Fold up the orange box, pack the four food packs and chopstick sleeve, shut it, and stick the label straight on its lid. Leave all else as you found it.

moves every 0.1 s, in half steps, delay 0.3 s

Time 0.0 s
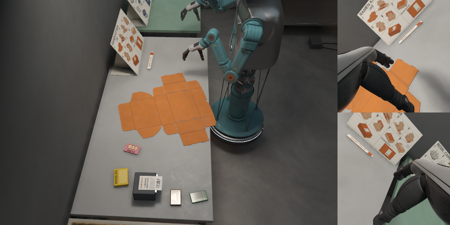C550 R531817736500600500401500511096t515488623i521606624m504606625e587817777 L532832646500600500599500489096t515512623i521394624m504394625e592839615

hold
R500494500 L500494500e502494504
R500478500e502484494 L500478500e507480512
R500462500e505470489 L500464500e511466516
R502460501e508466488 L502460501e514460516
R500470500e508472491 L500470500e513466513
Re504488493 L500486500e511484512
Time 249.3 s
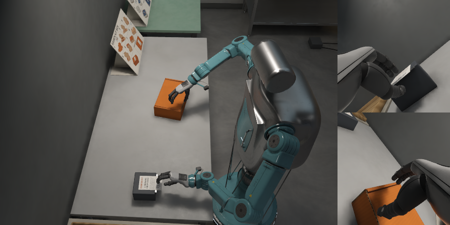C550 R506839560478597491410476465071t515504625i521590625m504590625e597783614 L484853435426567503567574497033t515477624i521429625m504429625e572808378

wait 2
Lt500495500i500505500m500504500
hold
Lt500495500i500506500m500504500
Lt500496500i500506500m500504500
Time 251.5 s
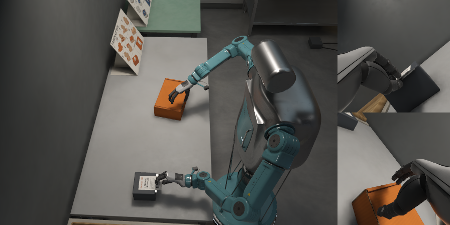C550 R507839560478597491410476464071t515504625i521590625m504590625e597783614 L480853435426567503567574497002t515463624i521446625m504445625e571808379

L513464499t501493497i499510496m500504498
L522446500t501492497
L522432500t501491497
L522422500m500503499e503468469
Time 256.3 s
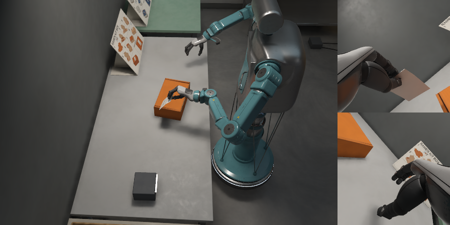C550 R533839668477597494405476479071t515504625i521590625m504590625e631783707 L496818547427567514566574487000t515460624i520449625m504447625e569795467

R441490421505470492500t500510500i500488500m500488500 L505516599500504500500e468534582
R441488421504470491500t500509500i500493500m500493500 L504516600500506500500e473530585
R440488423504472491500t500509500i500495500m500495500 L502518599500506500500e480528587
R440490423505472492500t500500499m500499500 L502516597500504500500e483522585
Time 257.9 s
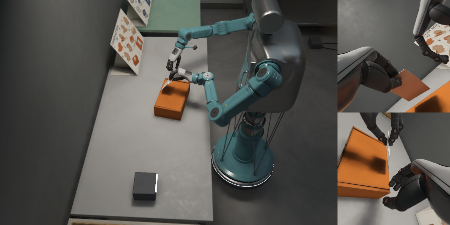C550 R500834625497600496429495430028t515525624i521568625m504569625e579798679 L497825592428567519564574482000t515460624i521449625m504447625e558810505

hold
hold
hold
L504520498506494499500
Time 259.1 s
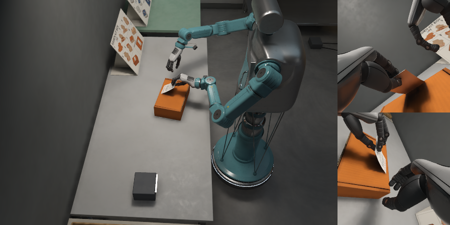C550 R501834625497600496429495430030t515525624i521569625m504570625e579798680 L501836591428567519567574490000t515460624i521450625m505447625e563815506

R470514407 L516526494
R469516404 L512524496
R472524411 L511522498
R478530431
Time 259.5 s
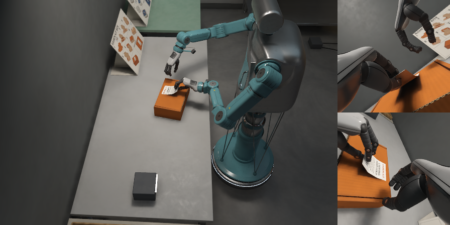C550 R497836615497600496429495430030t515525624i521569625m504570625e574799672 L506843589428567519567574490000t515460624i521450625m505447625e566817506

R487536454 L503504499
R494524477
R498510492
hold
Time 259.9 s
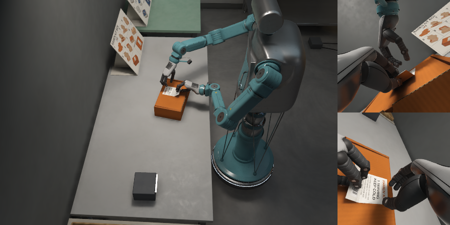C550 R491841597497600496429496430030t515525624i521569625m504570625e567800657 L508847589428567519567574490000t515460624i521450625m505447625e568819506

hold
L504500500500496500500
L508500498500494500500
L507500500
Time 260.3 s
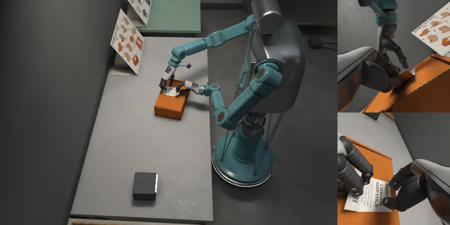C550 R490844594497600496429495430030t515525624i521569625m504570625e567801654 L508847589428567519567574490000t515460624i521450625m505447625e568819506

L503498499500498500500
hold
hold
hold
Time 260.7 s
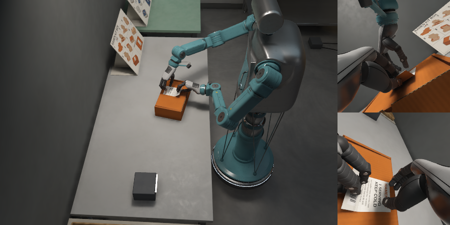C550 R490844594497600496429495430030t515525624i521569625m504570625e567801654 L509847589428567517567574492000t515460624i521450625m505447625e569820507

R502518504500502500500
R502536508503502499500
R505540510504502498500 Lt502490496m500502499
R506528509505500496500
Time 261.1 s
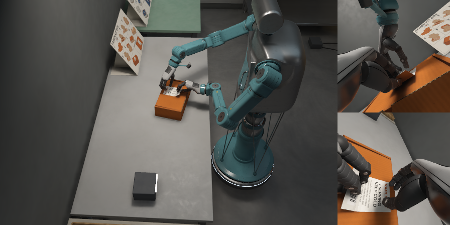C550 R490844594497600496429495430030t515525624i521569625m504570625e567801654 L509847589428567517567574492000t515460624i521450625m505447625e569820507

R506526509
hold
Rt499497501
Rt499496501
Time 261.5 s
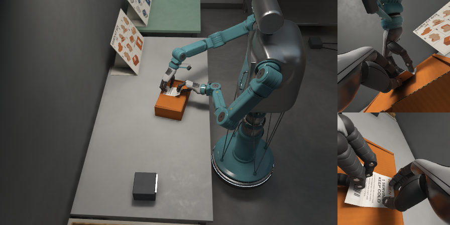C550 R491848595498600498428497431028t515527624i521569625m504570625e568802654 L509847588428567517567574492000t515460624i521450625m504447625e569819507

hold
Rt499495502i500500501m500499501
hold
Rt499494502 Lt501495498i499504498m500501499
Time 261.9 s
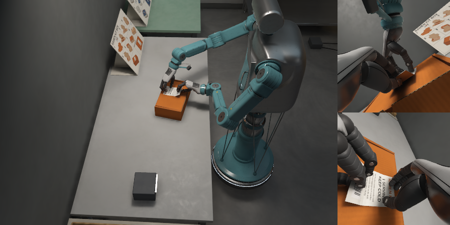C550 R491848595498600499428498430028t516527624i521569625m504570625e567802654 L509847588428567517567574492000t515460623i521450625m504447625e569820507

Lt499500500i500501500m500501500
Rt499493501 Lt500501500i500499500m500499500
Ri500501500 Lt500502500i500498500m500498500
Rt498492501 Lt500502500i500497500m500497500
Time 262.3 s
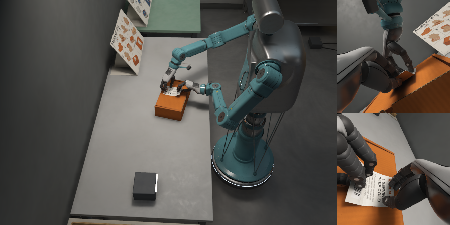C550 R491848595498600499428498430027t516527625i521569626m504569626e567802654 L509847588428567517567574492000t515460623i521450625m504447625e569820507

Lt500503500i500497500m500496500
Rt498491501m500501500 Lt500510500i500489500m500491500
Rt498491500i500501499 Lt500517500i500485500m500487500
Lt500518500
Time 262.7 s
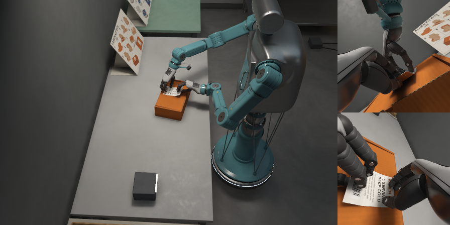C550 R491848595498600499428498430027t516526625i521569626m504569626e567802653 L509847588428567517567574492001t515462624i521448625m504445625e569820507

R505524508 Lt500515500i500492501
Rt498491501 L502504501500500500500t500513501
Rt499500500i500499500m500499500 Lt500512501
Rt500509498i500493499m500497499
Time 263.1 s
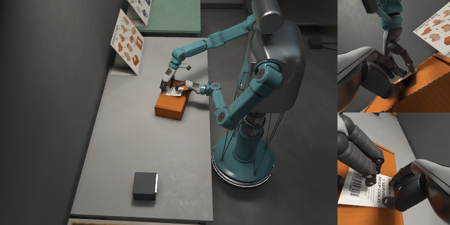C550 R491848595498600499428498430028t516525624i521569625m504568625e567802653 L509846588428567517567574493025t515473623i521434625m504433625e569820507

Rt501517496i500488498m500494499
R502514504500500500500t501519495i499488497m500494498 L503506499t500511502
R500496496496500502500t501512497i499492498m500497499 L511502498
R512488493t499485504i500509502m500506502 L522496495t500511502
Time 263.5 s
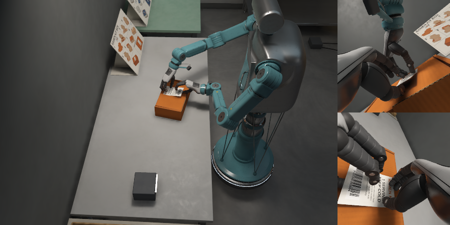C550 R491849595498600499428498430028t516526623i521569625m504569625e567802654 L509846588427566517566575493030t515476623i521431626m504431625e569820507

R530492486m500508503 L534490491
R537510491501500498500i501509502m500505502 L528486471499504497500e503492462
R525522502505500496500 L509482442496510495500t499505501e493474426
R509514504504500498500 L487478418493514493500t500496501e487456399
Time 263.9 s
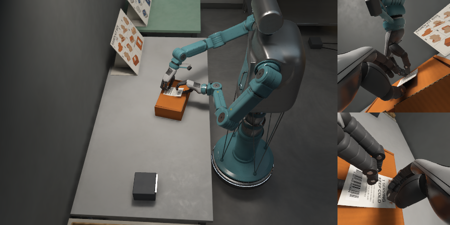C550 R492848595497600497428495431008t516539621i520560623m504564624e568803655 L511845588427567517567574493033t516479624i521431626m504431625e570820506

R502498497500500500500 L475478405494516491500t500490500e490440386
R513492492496500502500t500495501 L470478402495518490500t500490499
R532496487 L469478401494520491500t500493499
R539510492501500498500t500499500 L471478401492520490500
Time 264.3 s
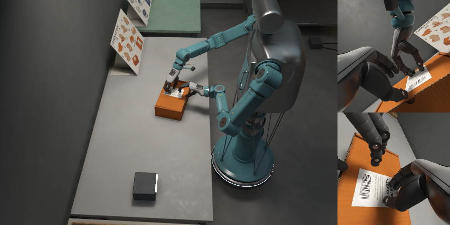C550 R497849594497600498428497431027t515528623i521569625m504570625e571805656 L513841577431569519568572487041t515486625i521431626m504431625e569815492

R528522501506500494500 L471478401492518490500
R509514504502500497500t501501500 L470478399494518491500e524408418
R502496497497500501500 L470480399495518490500
R513490492496500502500t502498501 L472482408495518490500
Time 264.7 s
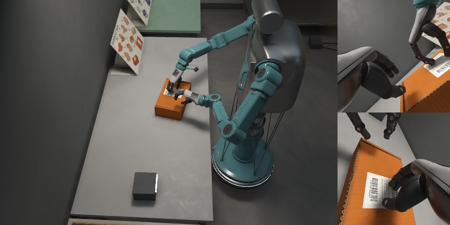C550 R502848592497600497428496431031t515523624i521569625m504569625e574807658 L508837557439575525570566474031t515476625i521431626m504431625e571799469

R530496486 L477482425495514492500
R539512492501500498500 L485488450496510495500
R525522502505500496500 L494496477
R510522507506500494500t499500500
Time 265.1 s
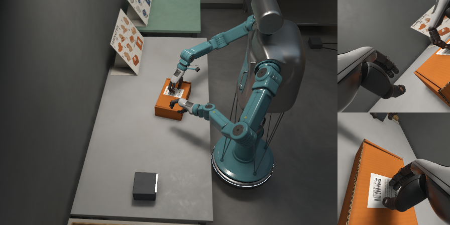C550 R504848591497600497428495431030t515525624i521569625m504569626e574808659 L502833537448580529571560462030t515476625i521431626m504431625e577782454

hold
R504520505t500497501
Rt500496501
hold
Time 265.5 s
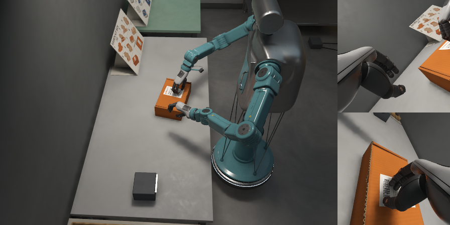C550 R509849590498600499428497431028t515527624i521569625m504570625e576809660 L500831530451582530570557458030t515476625i521431626m504431625e580777451

Rt500495501
hold
Rt501494501
L496500502
Rt501493501
Ri500500501
Rt501492502 L500502500
hold
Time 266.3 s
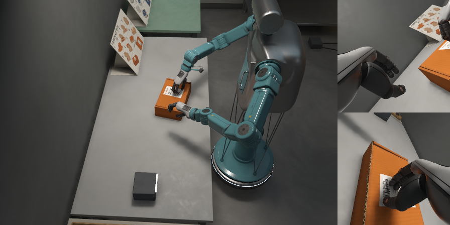C550 R509849590498600499428498431028t515527624i521569625m504570625e576809659 L500831530451582530570557458030t515476625i521431626m504431625e579777451

R504516505t501489501i499503500m500503500 Lt500503500i500497500m500497501
R502500504501500498500t501482500i499510500m500509500 Lt500508500i500492500m500491501
R501476506500500500500t501474499i499518499m500517500 Lt500513500i500487500m500486501
R502452516499502502500t500474498i500525499m500521500 Lt500516500i500484500m500484500
R509442530498506503500t499485499m500518499 Lt500518500i500483500m500483500
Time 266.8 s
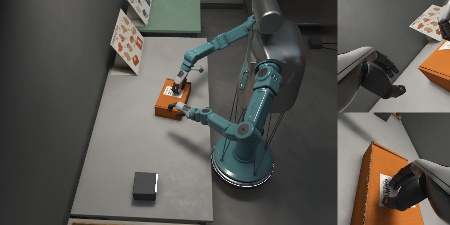C550 R509849590499600499428498431032t515523624i521570626m504571625e576809660 L500831530451582530570557458033t515477625i521429626m504429625e579778451

R520454558498512503500t499491500i501514500m500515500e522488557 Lt500519499i500482499m500483499
R528470585497518505500t500493500i501509500m500514500 Lt500518498i500486499m500482499
R534478598495518504500t500493499m500510500 Li500491499
R537480598495518504500i500505499m500506500 Lt500507499i500494499
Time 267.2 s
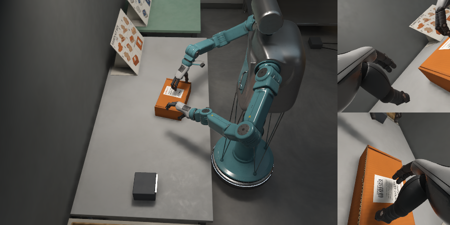C550 R510840595497600498426496433084t516496624i521595625m504594625e576808663 L500831530451582530570557458073t515497625i521409626m504409626e579778451

R535478597497520505500 L500500500m500498500
R534480598497520505500t500499500
R534480598496518502500
R533480596496518502500
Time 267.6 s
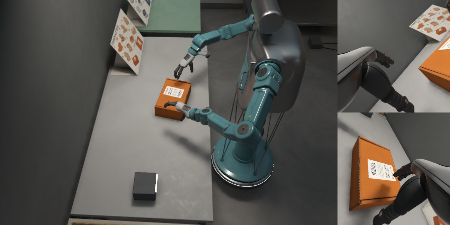C550 R518835615493600496418492444096t515488623i521605624m504606625e588806680 L500831530451582530570557458096t515512623i522395625m504394625e579777451

R529482581498516503500
R524486563498512503500
R513492535499508502500
hold
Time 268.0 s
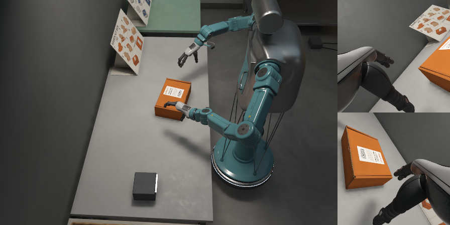C550 R524830635489599494411487456096t515487623i521606624m504606625e603800694 L500831530451582530570557458096t515513623i522395624m504394625e579777451

R499500502
hold
hold
hold
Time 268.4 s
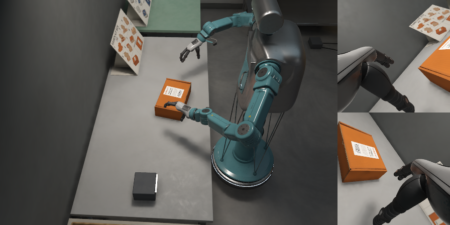C550 R527829641487599494409486460096t515488623i521606624m504606625e610796700 L500831530451582530570557458096t515513623i522395624m504394625e579777451

hold
L501500498
hold
hold
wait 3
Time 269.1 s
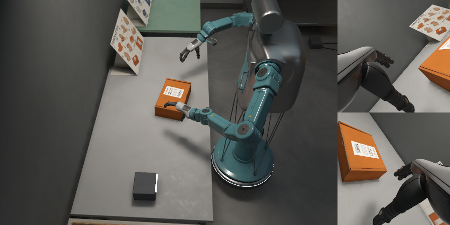C550 R527829641487599494409486460096t515488623i521606624m504606625e610795700 L500831530451582530570557458096t515513623i522395624m504394625e579777451

hold
hold
hold
hold
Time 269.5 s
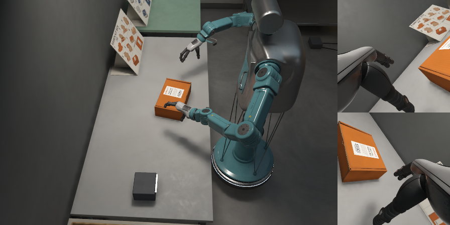C550 R527829641487599494409486460096t515488623i521606624m504606625e610795700 L500831530451582530570557458096t515513623i522395624m504394625e579777451

hold
hold
hold
hold
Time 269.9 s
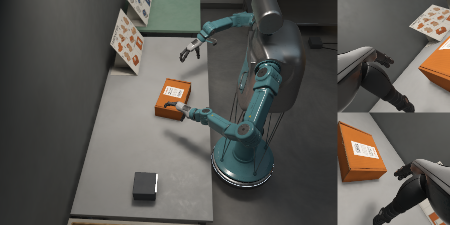C550 R527829641487599494409486460096t515488623i521606624m504606625e610795700 L500831530451582530570557458096t515513623i522395624m504394625e579777451

done
